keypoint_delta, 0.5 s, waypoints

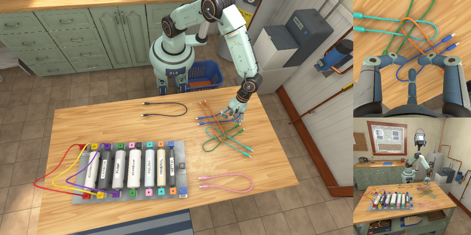R 333 823 408, -11 97 -21, -59 11 80, 26, tips 0 -21 133, 18 11 132, -18 11 133. Base. Camera 937, 4 90 44, 100 -4 0

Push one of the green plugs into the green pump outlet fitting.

R609564510537512551553501571t500500500i500500500m500500500 B500500500
